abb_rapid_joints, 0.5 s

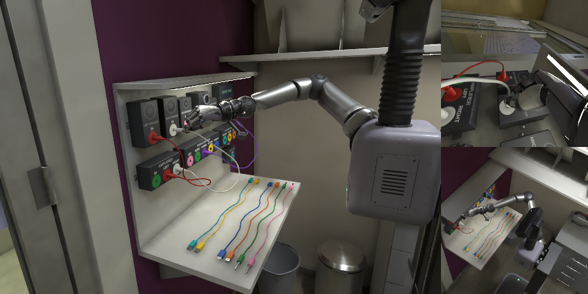R joints 128 44 58 108 -14 8 -89, 576 20 353, 77 31 -55, 8 82 57, 0, tips 12 30 104, 14 45 105, 6 37 54, -9 36 48. Torso joints 802. Base. Camera 143 675 534, 42 -86 -30, -90 -43 -4
MoveAbsJ [128.0,44.3,58.1,108.4,-13.9,8.0,-88.9], vmax, fine, tool0;
g_MoveTo 0.0;
Set_thumb [12.4,30.3,104.4];
Set_index [14.2,44.6,105.2];
Set_middle [5.6,37.3,53.8];
Set_ring [-8.5,35.7,47.7];
Set_torso [802.3];
Set_base [0.0,0.0,0.0];

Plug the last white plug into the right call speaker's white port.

MoveAbsJ [121.7,41.6,62.8,99.3,-16.4,3.4,-88.7], vmax, fine, tool0;
Set_thumb [14.8,49.0,97.2];
Set_index [17.3,27.0,97.2];
Set_middle [5.6,38.3,52.9];
Set_ring [-8.5,36.6,46.6];
Set_base [-0.3,0.0,0.0];
